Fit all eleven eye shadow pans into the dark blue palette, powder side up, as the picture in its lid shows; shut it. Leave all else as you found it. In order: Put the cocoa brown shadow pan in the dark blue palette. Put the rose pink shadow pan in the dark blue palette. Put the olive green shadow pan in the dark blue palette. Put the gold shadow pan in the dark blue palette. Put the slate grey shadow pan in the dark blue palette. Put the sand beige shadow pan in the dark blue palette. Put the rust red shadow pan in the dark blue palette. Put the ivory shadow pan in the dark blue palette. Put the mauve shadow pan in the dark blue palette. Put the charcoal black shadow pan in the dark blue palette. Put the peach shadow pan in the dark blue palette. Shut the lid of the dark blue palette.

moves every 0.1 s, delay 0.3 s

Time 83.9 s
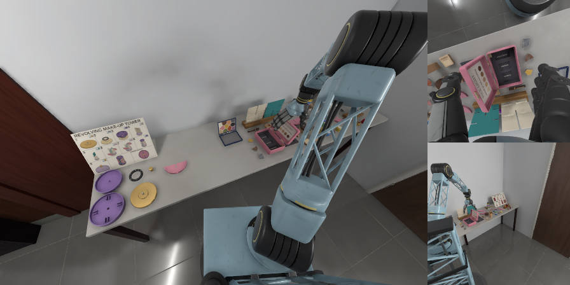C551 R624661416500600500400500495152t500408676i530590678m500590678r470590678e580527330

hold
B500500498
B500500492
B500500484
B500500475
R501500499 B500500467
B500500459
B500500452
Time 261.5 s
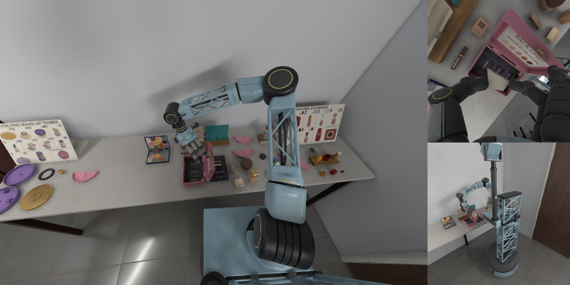C551 R467679377522597495567482428038t500468658i530605671m500529660r470606671e561575374

R442540485501475503500e446536505
R443541486501475503500
R444542486500474503500
R445543487500474503500
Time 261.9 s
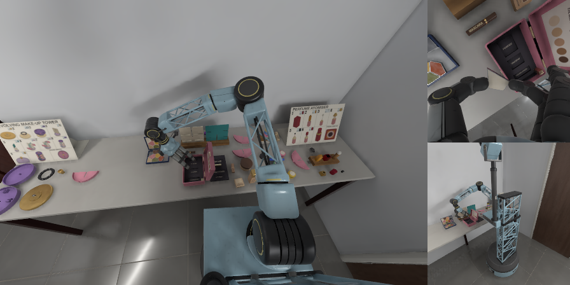C551 R442693371521598503588482457038t500468658i530605671m500529660r470606671e536587379

R450540488500477503500
R459536490500481503500
R470528494500486503500e476525495
R482520497500491502500
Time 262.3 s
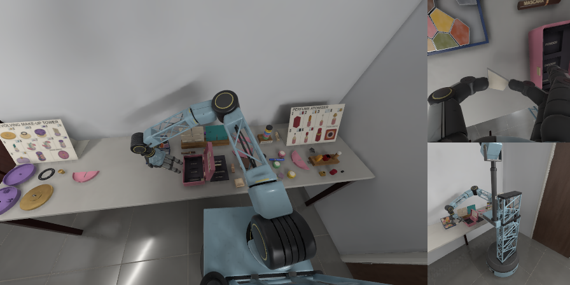C551 R419710366517598509598484491038t500468658i530605671m500529660r470606671e514601378

R492511500
R498504500501498501500
hold
hold
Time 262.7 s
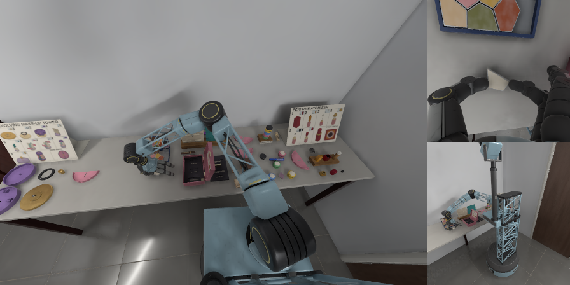C551 R406722362513599511598486512038t500468658i530605671m500529660r470606671e502612375

hold
hold
hold
hold
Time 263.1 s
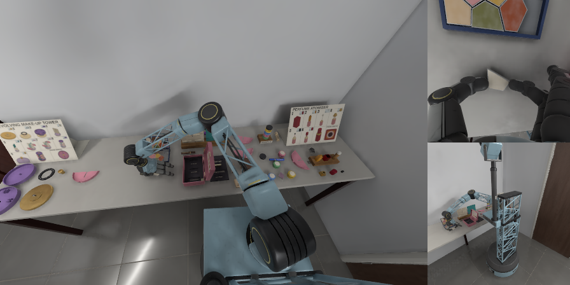C551 R405723362512599512598486514038t500468658i530605671m500529660r470606671e501612375

R500501500
R500502500
R500503500
R500503500
R500503500
R500503500
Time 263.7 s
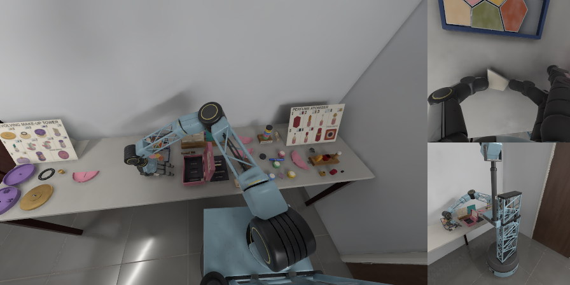C551 R405724362512599512598486514038t500468658i530605671m500529660r470606671e501612375

R501503500
R500499500
R500499500
hold
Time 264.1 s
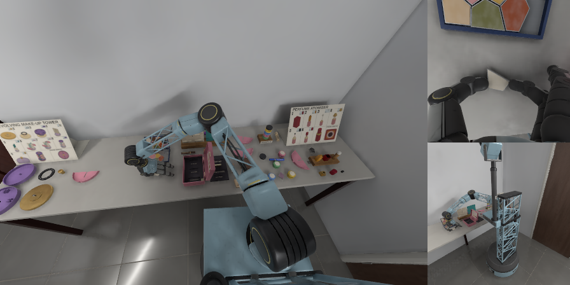C551 R405725363512599512598486514038t500468658i530605671m500529660r470606671e501613375

hold
hold
hold
hold
hold
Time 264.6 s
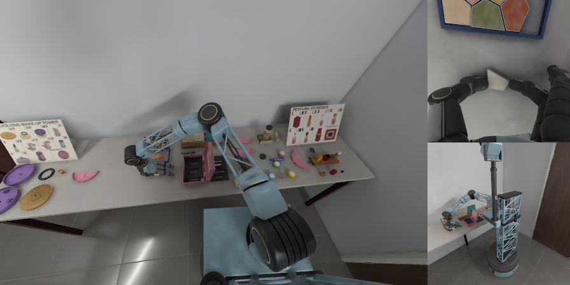C551 R405725362512599512598486514038t500468658i530605671m500529660r470606671e501613375

hold
Rt500501499m500498499
Rt500500501m500499500
Rt500499500m500501500
Rt500499500
Rt500498500m500502500
Rm500502500
Rt500497500i500509494m500504500r500508494
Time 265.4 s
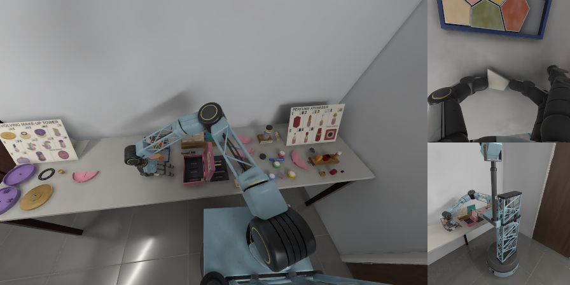C551 R405725363512599512598486514039t500467658i530605671m500530660r470606671e501613375

Ri500514491m500503500r500513491
Ri500514490r500515489
Ri500510492r500511492
R501498500500501500500i500505495r500507494
R501495499500503500500i500505496
R500489500501507500500
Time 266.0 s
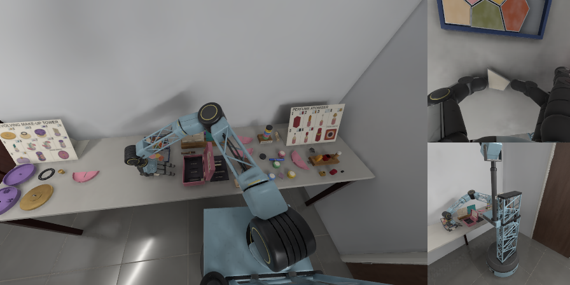C551 R405725363512599512598486514046t500465658i530619662m500534660r470617663e501613375

R499483500502514501500i500505496
R499478500503523501500i500504496
R499478499504533500500
R498481500505539498500
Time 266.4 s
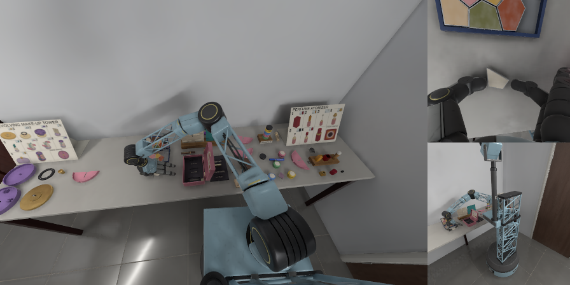C551 R405723362512598512599486509046t500464658i530620661m500534660r470624658e501612375

R498486500506541497500e483494491
R498491500505542496500
R498495500505542495500
R498497501504542495500
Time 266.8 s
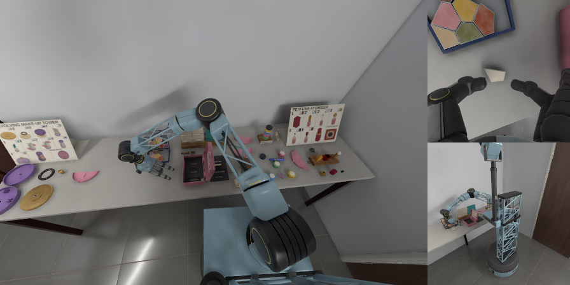C551 R404715362517598511594488468046t500464658i530624657m500534660r470624657e499606373

R498499501503542494500
R499501502502543494500
R498502501501543493500e491513497
R499505501500542493500
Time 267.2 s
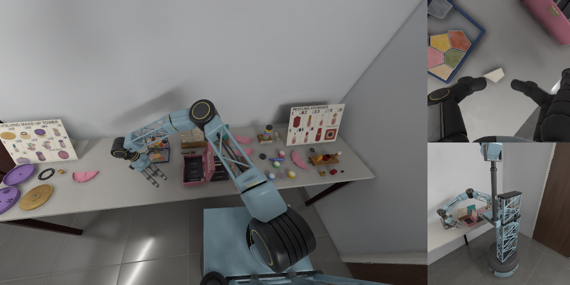C551 R404712362528596505559487420046t500464658i530624657m500534660r470624657e492605370

R499509502499542493500
R499513502499539494500
R500515501498534496500
R501514501498525497500
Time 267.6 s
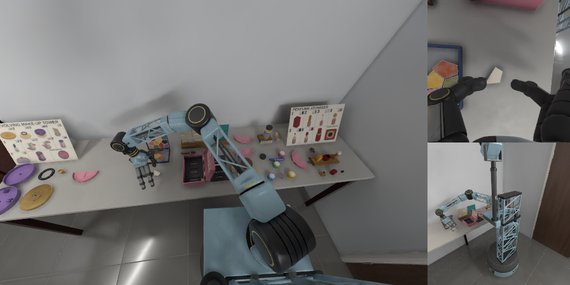C551 R403712362534593487502486401047t500464658i530624657m500534660r470624657e489610368

R501512501498516499500
R500508501499508499500
hold
hold
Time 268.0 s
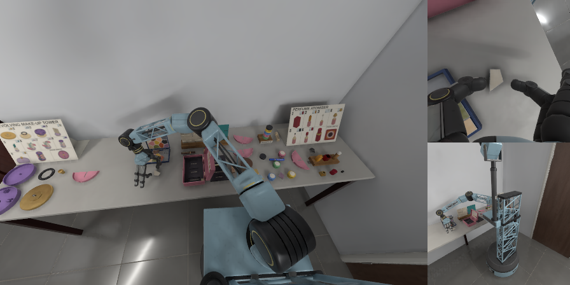C551 R403717362530591471458485410047t500464658i530624657m500534660r470624657e490616370

hold
hold
hold
hold
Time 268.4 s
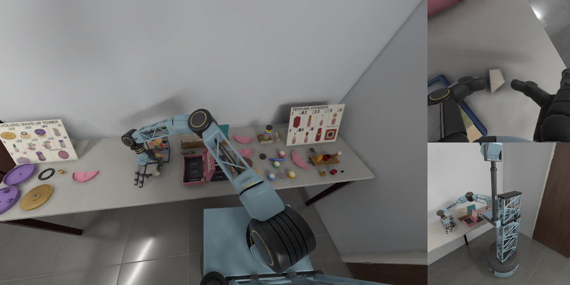C551 R403720363528590467449485416047t500464658i530624657m500534660r470624657e490618370

hold
R500501500t500502500m500496500
R500503500t500503500m500495500
R500505500500499500500m500495500
R501505500t500504500
R501505500500499501500t500503499i500499501m500498499
R501505501t500505498i500495504m500494497r500495504
R500505501500499500500t500500499i500501500m500499500r500501500
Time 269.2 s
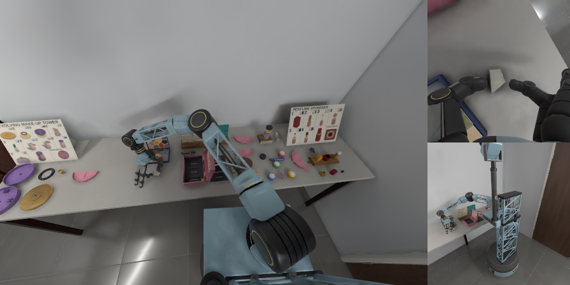C551 R403721363529590467449485415040t500466658i530624657m500530660r470624657e490618370

R500504500t500502499i500499501m500496499r500499501
R500503500t500500501i500503498m500503502r500503498
R500502500m500502501
R500502500
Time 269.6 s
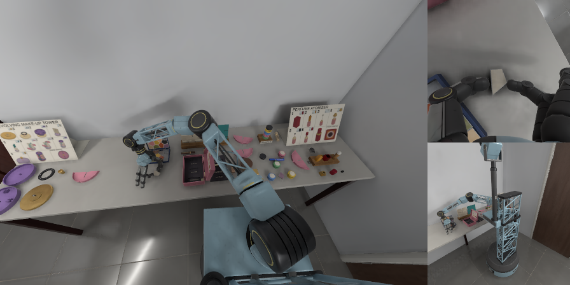C551 R403723363528590467450484415032t500470657i530622659m500526659r470622659e490620370

R499503500
R500503501
R500499500
R500499499t500499501
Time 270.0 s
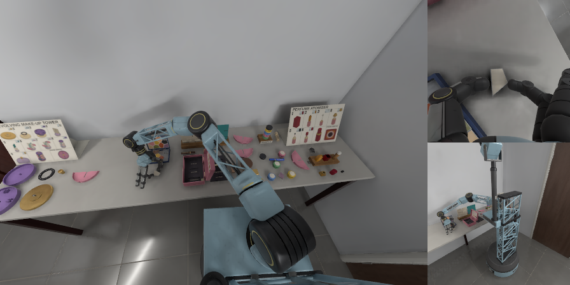C551 R403725363529590467450485415034t500470658i530625657m500527660r470625657e489620370

hold
hold
hold
hold
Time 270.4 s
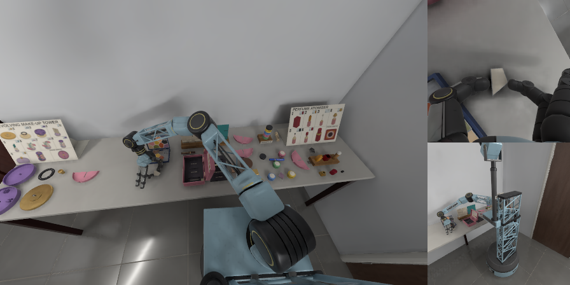C551 R403725363529590467450485415034t500470658i530625657m500528660r470625657e489620370

Rt500499500
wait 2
Rt500504500m500497500
Rt500505500m500495500
Rt500505500
Rt500504500m500495500
Rt500499500m500499500
Rt500500499i500497502m500496498r500497502
R500499501i500494505r500494505
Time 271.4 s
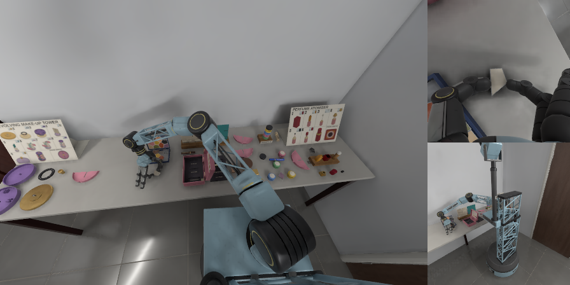C551 R403725363529590467450485415027t500474658i530625657m500524660r470625657e489620370

R500495501500498500500t500502499i500493506m500495498r500493506
R498489504500493500500i500492506r500492506
R495482508500486500500i500492506r500492506
R492477514500478500500i500492505r500493505
R489476519500470500500i500492505r500492505
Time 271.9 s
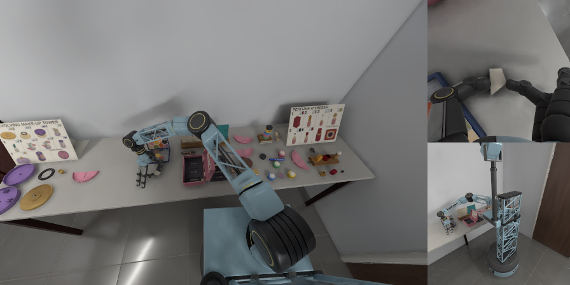C551 R403723363529590468452485414027t500473658i530619662m500523660r470619662e489620370

R487480522501463500500
R486485524501460500500i500495503r500495503
R486491525501459500500
R486495526501458500500
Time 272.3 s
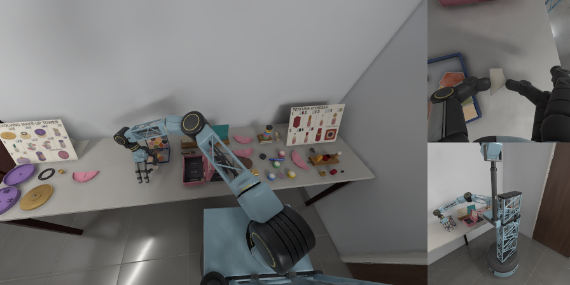C551 R399715370538590478483484403027t500473658i530609669m500523660r470609669e482617365

R487498525501458500500
R487499525501458500500
R488501525501458501500
R488502526501458501500
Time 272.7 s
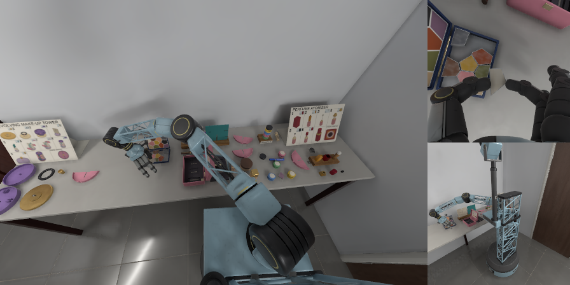C551 R394711380543590503539484409027t500473658i530605671m500523660r470606671e473616358

R489505526501458501500
R489508526501459501500
R489512523500462501500
R491514521500468501500
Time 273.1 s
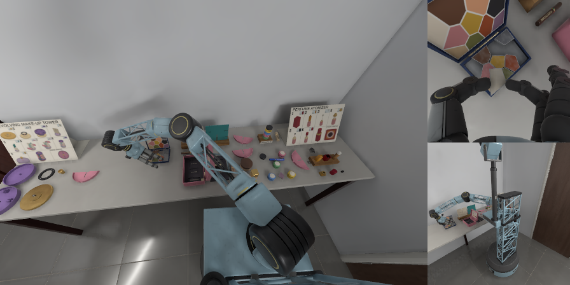C551 R390711390537590523578484439027t500473658i530605671m500523660r470606671e473612357

R494514515500476501500
R497512509501485501500
R499508504500493501500
hold
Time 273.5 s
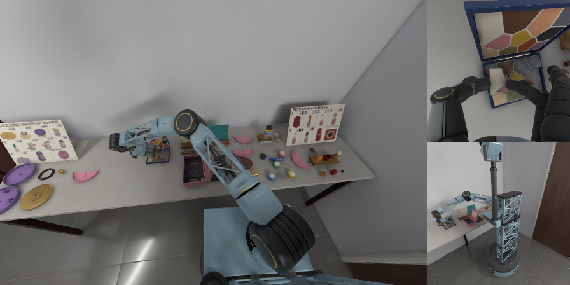C551 R384716400519590539598484490027t500473658i530605671m500523660r470606671e477611361

R500501500
hold
hold
hold
